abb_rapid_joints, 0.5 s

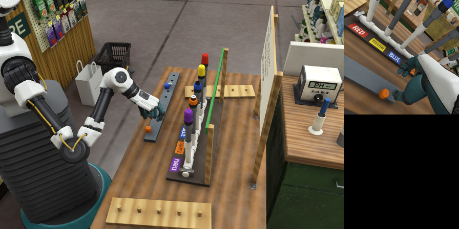R joints 20 51 128 26 -109 57, 444 -427 103, 3 -2 -100, 75 -66 4, 40, tips 15 19 124, 24 74 125, 7 74 125, -10 41 66, -21 39 60. Torso joints 267. Base. Camera 89 -1279 906, 35 67 -65, 87 -49 -3
MoveAbsJ [20.3,50.6,128.3,25.7,-109.3,57.4], vmax, fine, tool0;
g_MoveTo 40.1;
Set_thumb [14.7,18.8,124.2];
Set_index [24.2,73.8,125.0];
Set_middle [6.6,73.9,124.8];
Set_ring [-9.7,40.6,65.7];
Set_little [-21.3,39.0,59.6];
Set_torso [266.7];
Set_base [0.0,0.0,0.0];

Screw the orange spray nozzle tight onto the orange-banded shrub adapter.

MoveAbsJ [13.3,47.0,130.2,20.8,-108.3,59.8], vmax, fine, tool0;
g_MoveTo 39.9;
Set_thumb [14.8,19.2,124.2];
Set_index [24.2,73.9,125.0];
Set_middle [6.6,74.0,124.8];
Set_ring [-9.7,40.6,65.8];
Set_little [-21.1,39.0,59.7];
